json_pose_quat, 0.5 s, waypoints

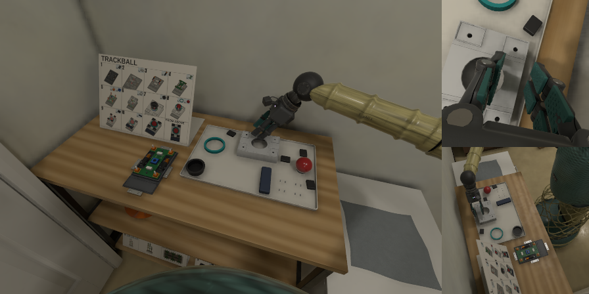R 750 52 867, -1 52 -86, 100 3 1, 40. Base. Camera 129 23 1369, 68 20 -70, 29 -96 0
{"arm": {"position": [0.750, 0.052, 0.867], "rotation": [0.189, -0.672, -0.691, -0.190], "gripper": 0.040}, "base": [0.000, 0.000, 0.000]}

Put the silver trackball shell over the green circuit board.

{"arm": {"position": [0.749, 0.052, 0.856]}}
